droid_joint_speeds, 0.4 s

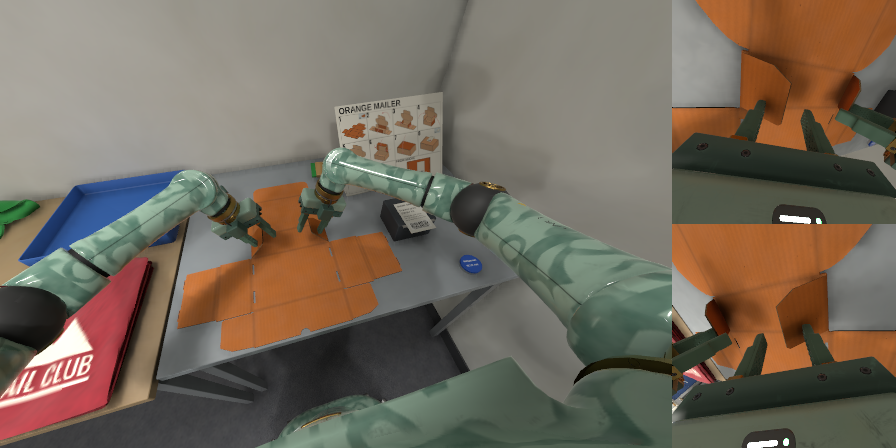R joints 72 22 -74 71 107 -84 67, 562 -61 59, 0 41 -91, 0 -91 -41, 51. L joints 70 23 -69 72 106 -87 66, 563 72 60, 1 -41 -91, -2 -91 41, 50. Torso joints 316. Base. Head -16 49. Camera 150 -21 548, 63 -18 -76, -27 -96 0

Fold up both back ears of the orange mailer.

[-0.01, -0.15, -0.06, -0.17, -0.09, 0.00, 0.02, 0.54, -0.02, -0.14, -0.06, -0.15, -0.11, 0.03, 0.01, 0.55, 0.000, 0.000, 0.000, 0.000, 0.00, 0.00]
